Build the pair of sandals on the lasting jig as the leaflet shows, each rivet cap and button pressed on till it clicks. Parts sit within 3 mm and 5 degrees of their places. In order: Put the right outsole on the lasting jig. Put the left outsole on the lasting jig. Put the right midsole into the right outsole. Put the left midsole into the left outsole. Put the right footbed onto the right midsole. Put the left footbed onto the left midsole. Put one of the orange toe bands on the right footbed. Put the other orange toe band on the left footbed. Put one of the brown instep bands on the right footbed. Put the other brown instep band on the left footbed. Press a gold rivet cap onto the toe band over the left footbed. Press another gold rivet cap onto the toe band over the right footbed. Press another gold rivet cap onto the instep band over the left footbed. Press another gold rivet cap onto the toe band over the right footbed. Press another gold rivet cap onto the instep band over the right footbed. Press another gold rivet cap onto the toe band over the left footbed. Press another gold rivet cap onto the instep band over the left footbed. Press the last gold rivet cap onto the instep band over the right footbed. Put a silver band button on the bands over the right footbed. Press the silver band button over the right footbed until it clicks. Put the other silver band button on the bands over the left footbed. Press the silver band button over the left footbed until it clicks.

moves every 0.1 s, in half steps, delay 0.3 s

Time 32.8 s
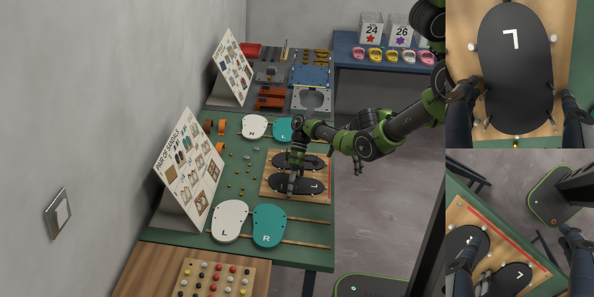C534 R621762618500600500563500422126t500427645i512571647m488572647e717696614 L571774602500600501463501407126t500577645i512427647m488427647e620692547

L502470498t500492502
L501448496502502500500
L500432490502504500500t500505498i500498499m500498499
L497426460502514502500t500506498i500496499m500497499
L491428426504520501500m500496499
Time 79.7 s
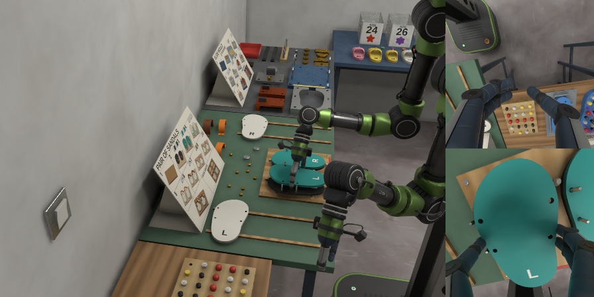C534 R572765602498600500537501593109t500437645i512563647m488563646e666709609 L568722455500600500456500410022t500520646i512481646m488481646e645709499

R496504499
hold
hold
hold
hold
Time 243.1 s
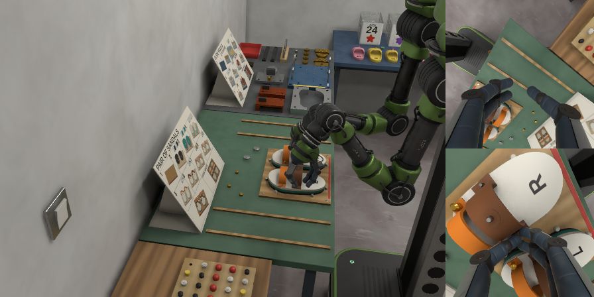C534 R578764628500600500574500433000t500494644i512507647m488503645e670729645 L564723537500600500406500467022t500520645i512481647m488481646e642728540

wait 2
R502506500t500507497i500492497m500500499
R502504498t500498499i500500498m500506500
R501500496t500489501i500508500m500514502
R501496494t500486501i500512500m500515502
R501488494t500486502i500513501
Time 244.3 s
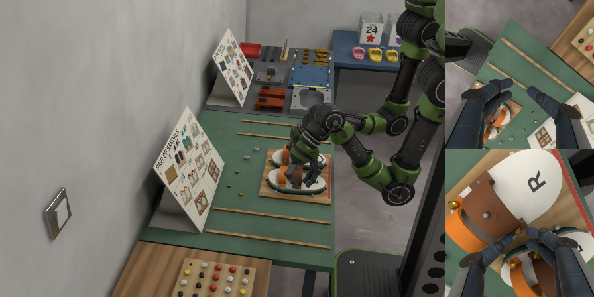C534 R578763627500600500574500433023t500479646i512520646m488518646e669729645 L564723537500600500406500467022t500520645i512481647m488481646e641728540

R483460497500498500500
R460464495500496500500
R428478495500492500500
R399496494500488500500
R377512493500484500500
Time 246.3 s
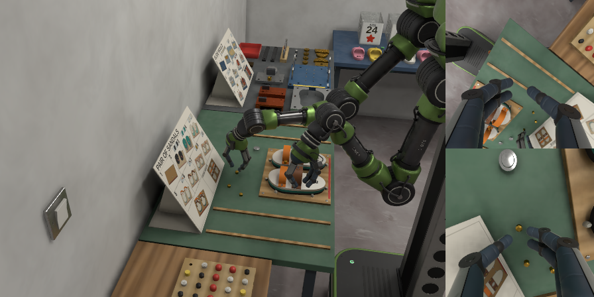C534 R515769624501600500590499456022t500480645i512519646m488519647e615705634 L564723537500600500406500467022t500520645i512481647m488481646e642728540

hold
R502512500
R502524500
R502530500
R502526500
R502516502
R502508502
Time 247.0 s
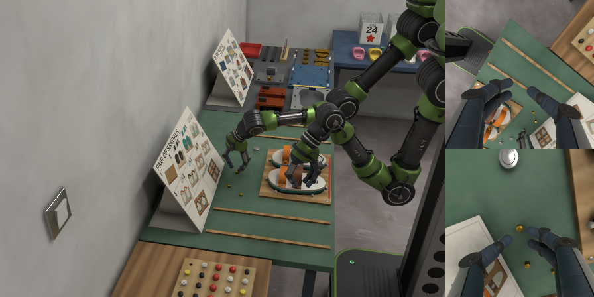C534 R515771624500600500590500456022t500480645i512519646m488519647e615705634 L564723537500600500406500467022t500520645i512481647m488481646e642728540

hold
hold
hold
hold
hold
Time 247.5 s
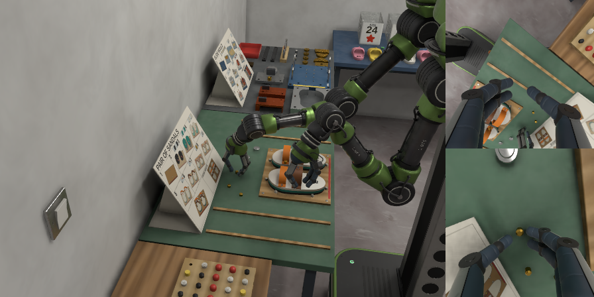C534 R515775624500600500590500456022t500480645i512519646m488519647e614704634 L564723537500600500406500467022t500520645i512481647m488481646e642728540

Rt500505500i500496500m500495500
hold
Ri500496500m500495500
Rt500505500i500496500m500495500
Rt500505500i500496500m500495500
Ri500496500m500495500
Rt500505500i500495500m500495500
Rt500505500i500495500m500495500
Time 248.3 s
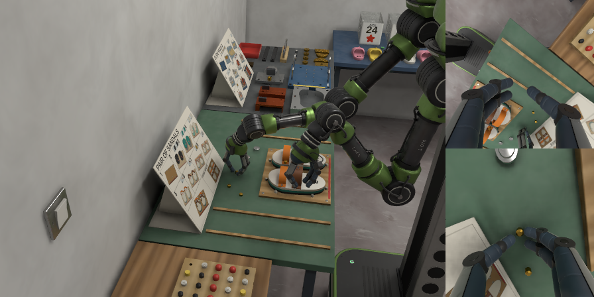C534 R515775624500600500590500456011t500486645i512514646m488513647e614704634 L564723537500600500406500467022t500520645i512481647m488481646e642728540

Rt500505500i500495500m500495500
Rt500501500i500499500m500499500
Rt500503498i500497498m500498498
Rt500504497i500496497m500498498
Rt500506498i500494498m500496499
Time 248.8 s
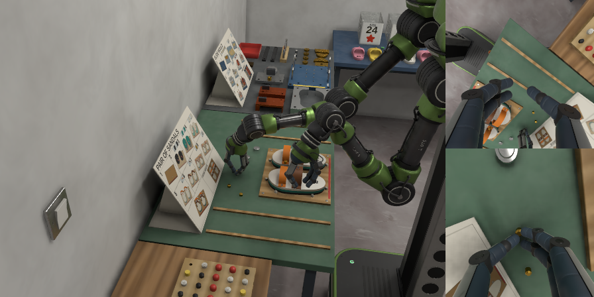C534 R515775624500600500590500456000t500492646i512510647m488507647e614704634 L564723537500600500406500467022t500520645i512481647m488481646e642728540

Ri500496499
Ri500496499m500497499
Rt500505498i500495499m500497499
Rt500506497i500494498m500496498
Rt500507497m500496498
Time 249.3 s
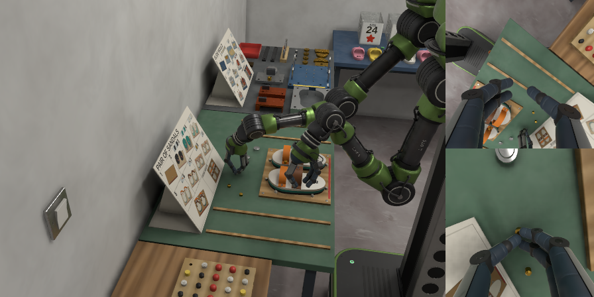C534 R515775624500600500590500456000t500494645i512508646m488504646e614704634 L564723537500600500406500467022t500520645i512481647m488481646e642728540

Rt500508496i500493497m500495498
R502494502i500492497
R502484502t500509496m500495498
R506470499
R513454492500502500500
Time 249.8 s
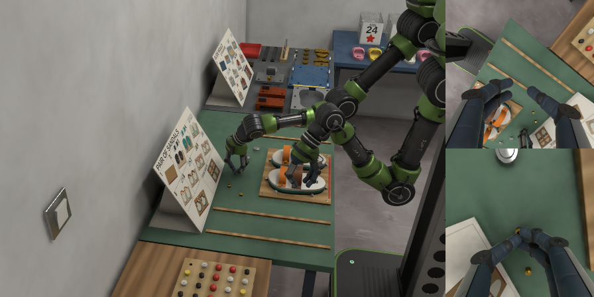C534 R515775624500600500590500456000t500494645i512508646m488503645e614704634 L564723537500600500406500467022t500520645i512481647m488481646e642728540

R529446479500506500500
R550440463500510500500
R574440446500514500500
R593440431500516500500
R606442422502520500500
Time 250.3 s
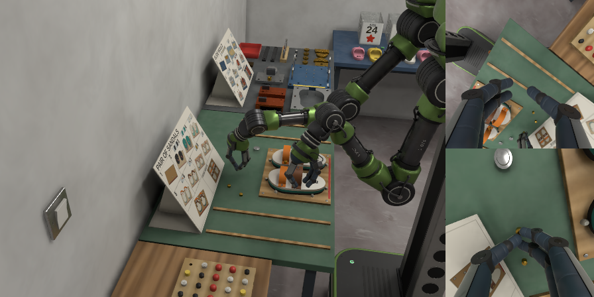C534 R517768622500600500589500455000t500495645i512509647m488502645e616706634 L564723537500600500406500467022t500520645i512481647m488481646e642728540

R613444415502522498500
R616450412500522498500
R616454412500522498500
R609466418500520498500
R599480426500518498500
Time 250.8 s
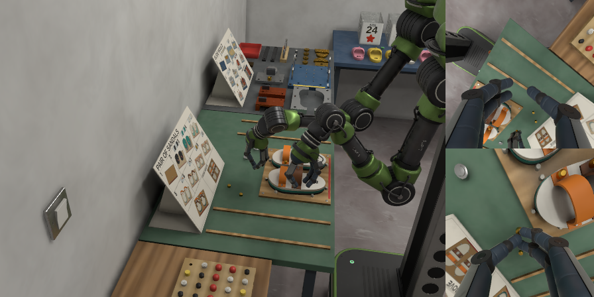C534 R538755605499600500582501443000t500495645i512509647m488502645e631715628 L564723537500600500406500467022t500520645i512481647m488481646e642728540

R577502444500514498500
R553522464500510498500
R527528481
R513522492
R506510499
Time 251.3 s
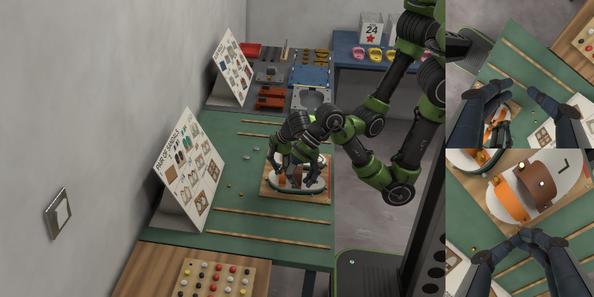C534 R554752592500600500575500434000t500495645i512509647m488502645e638718625 L564723537500600500406500467022t500520645i512481647m488481646e642728540

hold
hold
hold
hold
hold
R500502502
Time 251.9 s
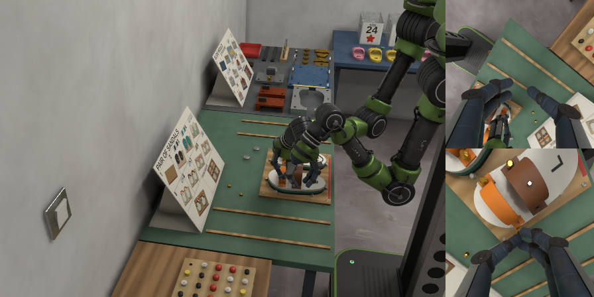C534 R557755590500600500574500433000t500495645i512509647m488502645e640719624 L564723537500600500406500467022t500520645i512481647m488481646e642728540

R501506504
R501510504
R503512506
R503512506
R503512506
R503512506
R503512504
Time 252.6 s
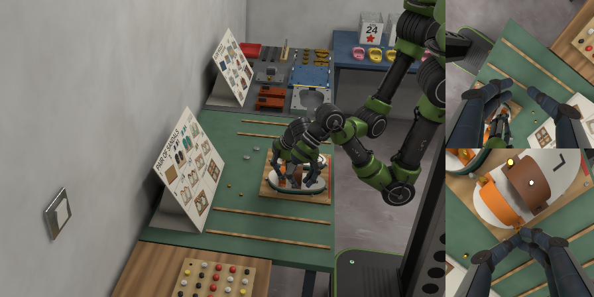C534 R556757591500600500574500433000t500495645i512509647m488502645e641719624 L564723537500600500406500467022t500520645i512481647m488481646e642728540

R503512504
R500512502
R500514502
R502514502
R502514502
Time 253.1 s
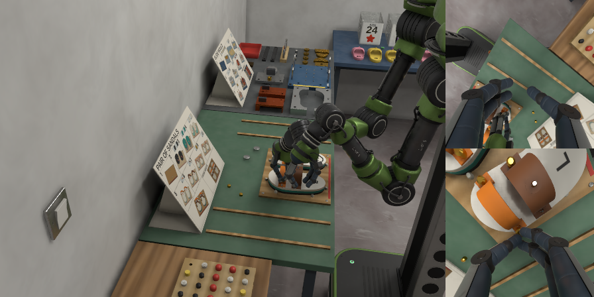C534 R557760591500600500574500433000t500495645i512509647m488502645e641719625 L564723537500600500406500467022t500520645i512481647m488481646e642728540

R502512502
R502512502
R502512502
R502514502
R502514502
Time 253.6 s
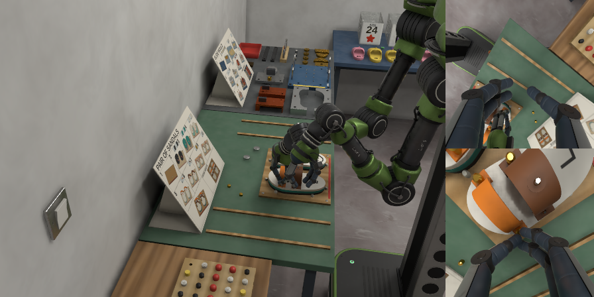C534 R556763592501600500574500433000t500495645i512509647m488502645e642720625 L564723537500600500406500467022t500520645i512481647m488481646e642728540

R502514502
hold
hold
hold
R502506502t500508496i500492497
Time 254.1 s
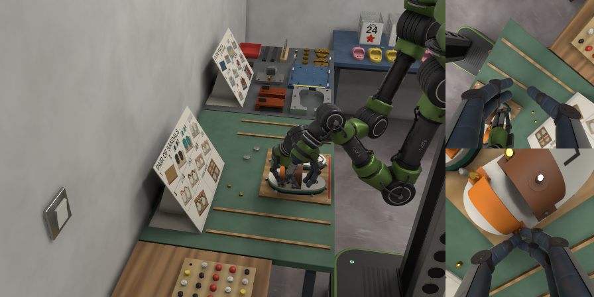C534 R556764591500600500574500433000t500495645i512509646m488502645e642720626 L564723537500600500406500467022t500520645i512481647m488481646e642728540

R502502500t500502498i500496498m500501499
R502500498t500493500i500504500m500510501
R501496496t500486501i500510500m500514501
R501488494t500485502i500512501m500515502
R501480496i500510501m500510501
R502472498i500504500
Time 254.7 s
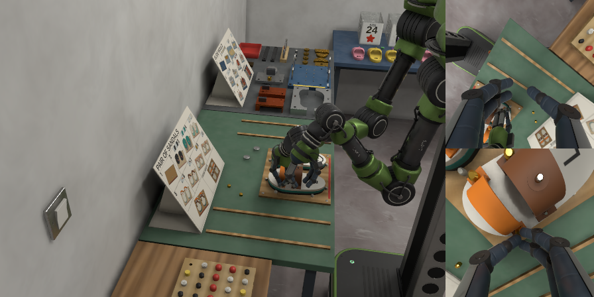C534 R556765591501600500574500433003t500490644i512511646m488509646e641720625 L564723537500600500406500467022t500520645i512481647m488481646e641728540

R502468500t500499500i500501500
R502462500
R500460500500498500500
R482462499500488500500
R459472497500474500500
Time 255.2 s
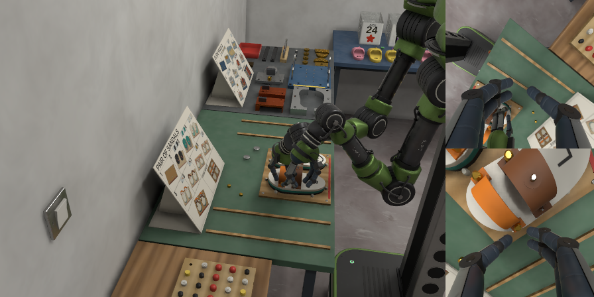C534 R556760590500600500574500433022t500480646i512520646m488519647e641719624 L564723537500600500406500467022t500520645i512481647m488481646e642728540

R428494495500456500500
R403518493500440502500
R383540494500428502500
R373552494500422502500
R379554495498424502500
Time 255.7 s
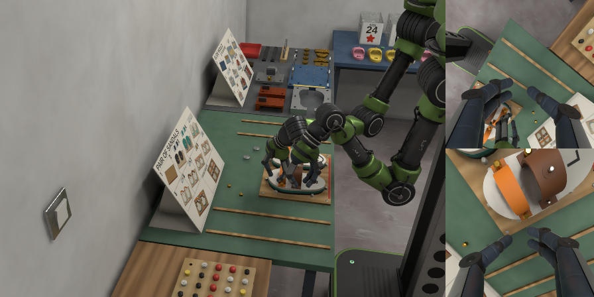C534 R549756589501600500584499445022t500480646i512520646m488519647e637717623 L564723537500600500406500467022t500520645i512481647m488481646e642728540

R393550495498432502500
R416542497496446503500
R437532499497460505500
R462520501497474505500
R482510501
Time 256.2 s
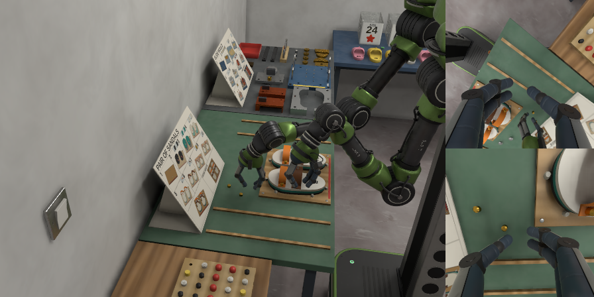C534 R524766588501600501600499495022t500480646i512520646m488519647e620706622 L564723537500600500406500467022t500520645i512481647m488481646e642728540

hold
hold
R502498502500500500500
hold
hold
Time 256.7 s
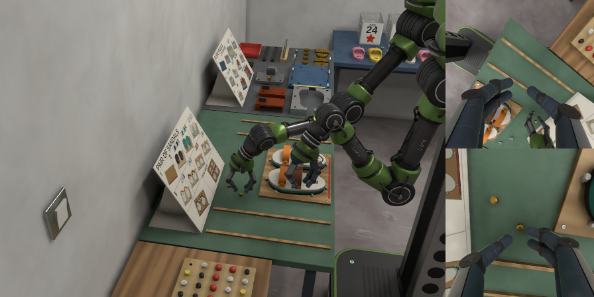C534 R519769588500600500600500507022t500480646i512520646m488519647e616702622 L564723537500600500406500467022t500520645i512481647m488481646e642728540

hold
R502512502
R502524502
R504532501
R504528501
R504520501
hold
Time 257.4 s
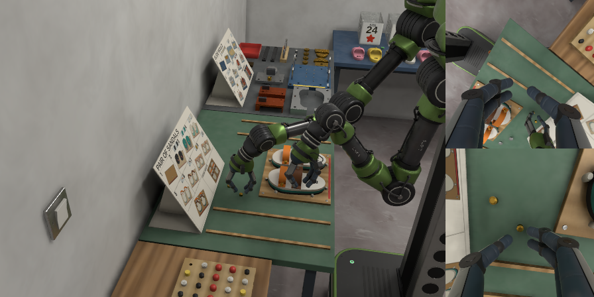C534 R519771588500600500600500507022t500480646i512520646m488519647e616702622 L564723537500600500406500467022t500520645i512481647m488481646e642728540

hold
hold
hold
hold
hold
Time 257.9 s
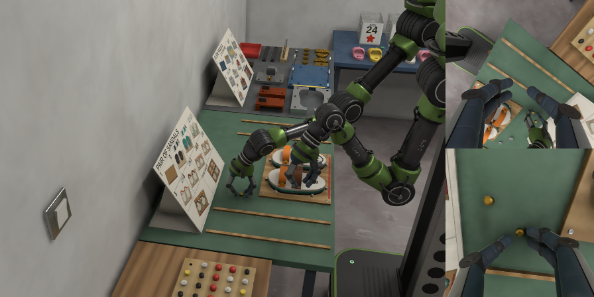C534 R519775588500600500600500507022t500480646i512520646m488519647e615701622 L564723537500600500406500467022t500520645i512481647m488481646e642728540

Rt500505500i500495500m500495500
hold
Rt500505500m500495500
Rt500505500i500495500m500495500
Rt500505500i500495500m500495500
Rt500505500m500495500
Rt500505500i500495500m500494500
Rt500505500i500495500m500495500
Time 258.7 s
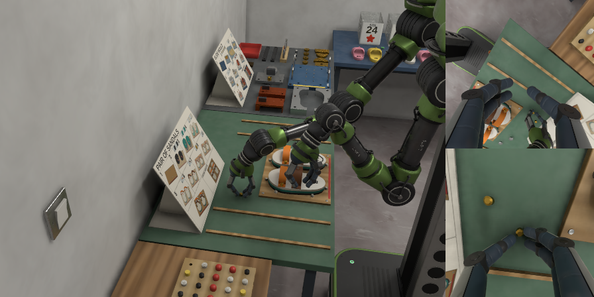C534 R519775588500600500600500507010t500486646i512514646m488513647e615701622 L564723537500600500406500467022t500520645i512481647m488481646e642728540

Rt500501500i500499500m500494500
Rt500504498i500497499m500498499
Rt500505497i500496498m500498498
hold
Rt500506498i500494498m500498499
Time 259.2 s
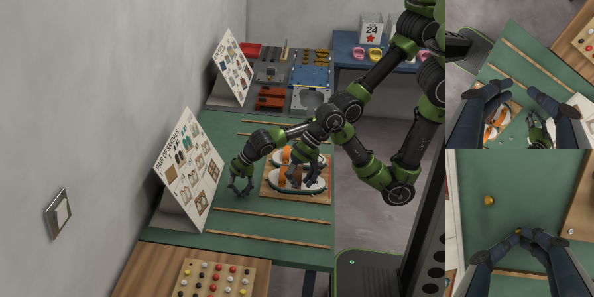C534 R519775588500600500600500507001t500491646i512511647m488506647e615701622 L564723537500600500406500467022t500520645i512481647m488481646e642728540

Rt500504499
R503498504i500496499
Ri500496499
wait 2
R502486502
R504472501
R516454501500506500500
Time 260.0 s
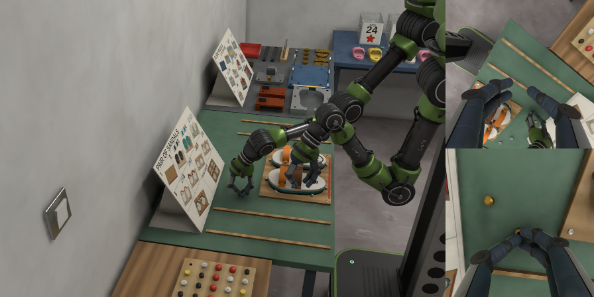C534 R519775588500600500600500507000t500494645i512509647m488504645e615701622 L564723537500600500406500467022t500520645i512481647m488481646e642728540

R535442500500514500500
R567434500500530500500
R600432503500544500500t500504498i500496498m500498499
R629432504500558500500t500505498i500495498m500497499
R649434504500566500500t500506497i500494497m500496498
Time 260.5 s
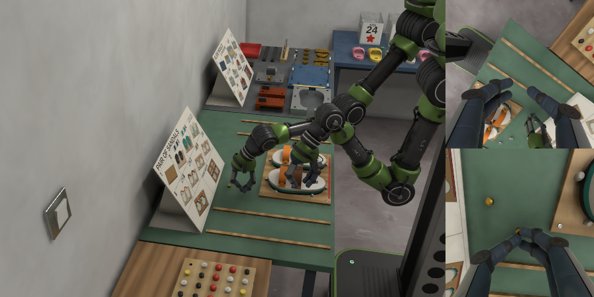C534 R522768588500600500600500502000t500494645i512509647m488504645e618704623 L564723537500600500406500467022t500520645i512481647m488481646e642728540

R659438504500572498500t500506497i500495498m500495498
R661444504500574498500t500506497i500495498m500494498
R651458504500570498500t500507497m500494498
R635478504502562498500
R598506505502544498500
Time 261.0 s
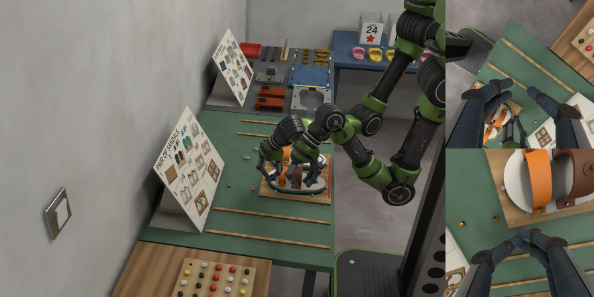C534 R548755588499600499593500463000t500496643i512505645m488504645e636717624 L564723537500600500406500467022t500520645i512481647m488481646e642728540

R560526504502528498500i500495498
R529528503t500504498i500497499m500496498
Rt500499501i500501501m500499500
Rm500499500
R504502501m500499500
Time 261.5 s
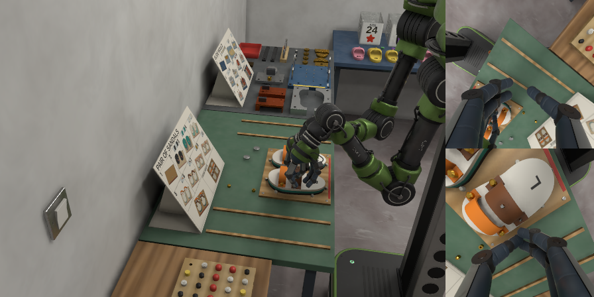C534 R569754588499600500575500434000t500497643i512505645m488504646e648722626 L564723537500600500406500467022t500520645i512481647m488481646e642728540

Rt500501500i500499500
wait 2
R475498496
R444498494t500497500i500503500m500502500
R410504496t500489500i500509500m500510500
R387514504t500485500i500513500m500513500
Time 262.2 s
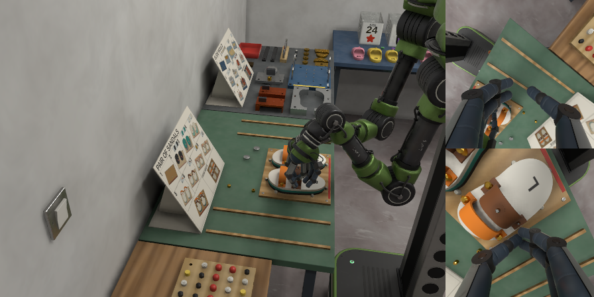C534 R570755588500600500574500433000t500495645i512506646m488504646e649723627 L564723537500600500406500467022t500520645i512481647m488481646e642728540

R375530516t500486501i500512501m500513501
R373540527500498502500
R384546531i500504500m500505500
R398546532t500499500
R419540527498498502500
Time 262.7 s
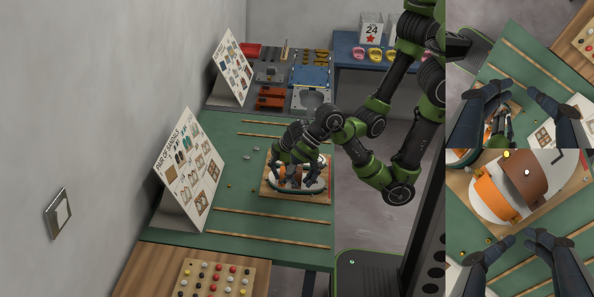C534 R553758588501600500574500433016t500483645i512516646m488515646e637717622 L564723537500600500406500467022t500520645i512481647m488481646e642728540

R441530523
R466518514
R483508509
hold
hold
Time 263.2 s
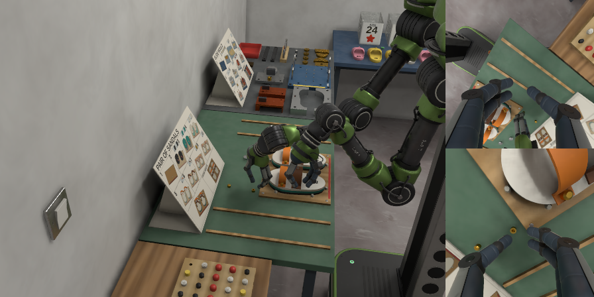C534 R533766594501600500575499434023t500479645i512520646m488520646e623708621 L564723537500600500406500467022t500520645i512481647m488481646e642728540

hold
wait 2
R490514514
R480526524
R478536526
R485534521
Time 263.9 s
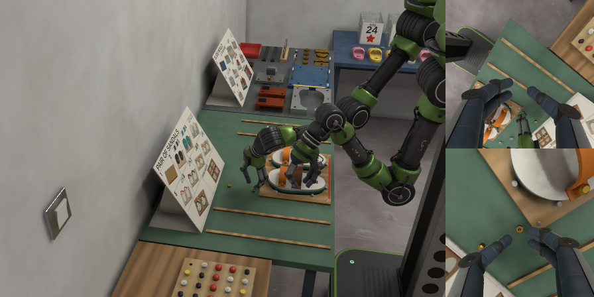C534 R531768595500600500575500434024t500479645i512520646m488520646e622707621 L564723537500600500406500467022t500520645i512481647m488481646e642728540

R494526511
hold
hold
hold
Ri500503502
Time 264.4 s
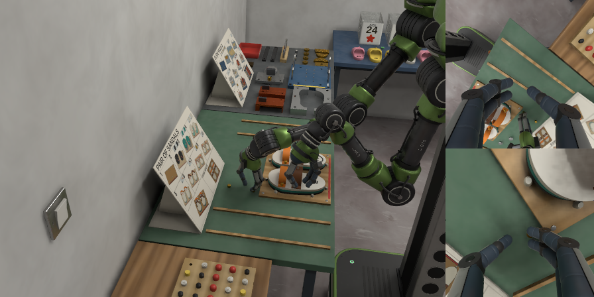C534 R527774598500600500575500434023t500479645i512519646m488520646e619705622 L564723537500600500406500467022t500520645i512481647m488481646e642728540

hold
Ri500505503
hold
Ri500506503
R500502502
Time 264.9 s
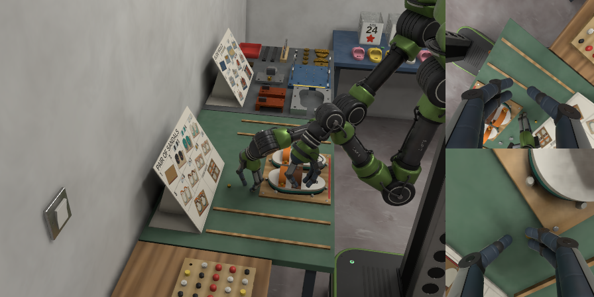C534 R527774599500600500575500434022t500479645i512517645m488520646e618704622 L564723537500600500406500467022t500520645i512481647m488481646e642728540

R496502503500500502500i500507503
R495502505i500508503
R493502507
R493504507i500507502
R495504507
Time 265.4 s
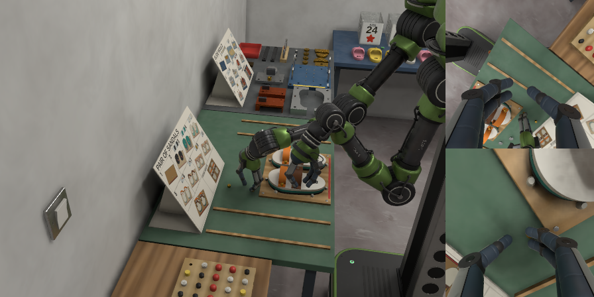C534 R526774599500600500576500434023t500479645i512518646m488520646e618704622 L564723537500600500406500467022t500520645i512481647m488481646e642728540

R495506507
R495504507
R495500507
R494492509i500498499
R494484509i500496498
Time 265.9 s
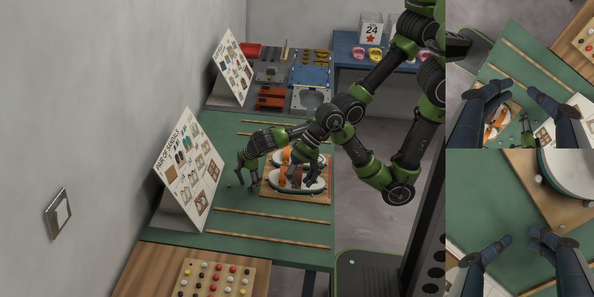C534 R525774600500600500576500434025t500479645i512523648m488520646e616703622 L564723537500600500406500467022t500520645i512481647m488481646e642728540

R495476507
R497464505i500497499
R500458502
R509464494
R518478485
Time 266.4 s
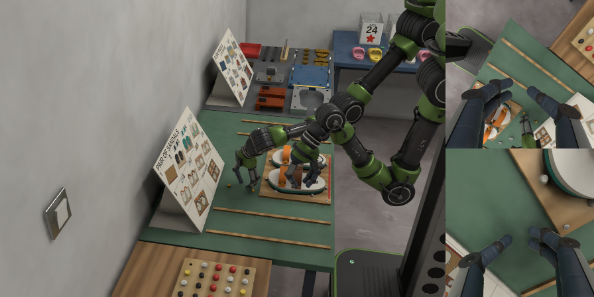C534 R523772602499600500575501434024t500479645i512521647m488520646e616703623 L564723537500600500406500467022t500520645i512481647m488481646e642728540

R524490477
R526496475
R521498482
hold
R506498497
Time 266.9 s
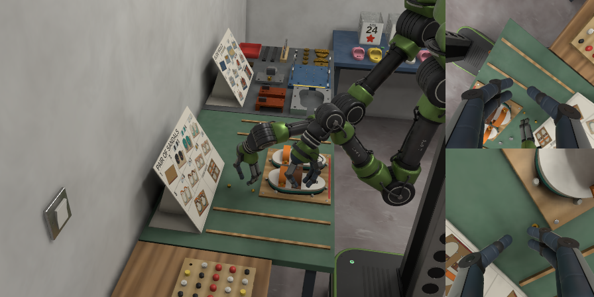C534 R525767600499600500575501434024t500479645i512520647m488520646e618704622 L564723537500600500406500467022t500520645i512481647m488481646e642728540

hold
hold
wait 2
R506492499500516500500
R510488498500532500500
R513488496500550500500
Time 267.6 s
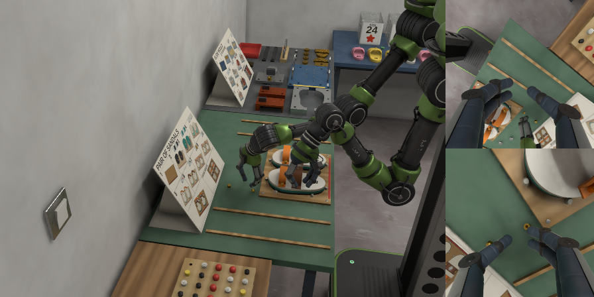C534 R527767597500600500575501434024t500479645i512520647m488520646e619705621 L564723537500600500406500467022t500520645i512481647m488481646e642728540

R515494493500562500500
R515500491500564498500
R511504492500562500500
R509506494500550500500
R508506497500540500500
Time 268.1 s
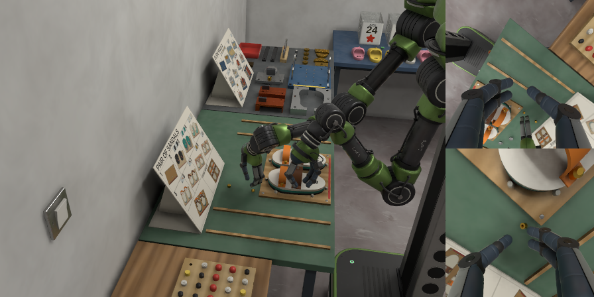C534 R528766596500600500555500417024t500479645i512520647m488520646e617702619 L564723537500600500406500467022t500520645i512481647m488481646e642728540

R506504499
hold
hold
R502498502500502500500
hold
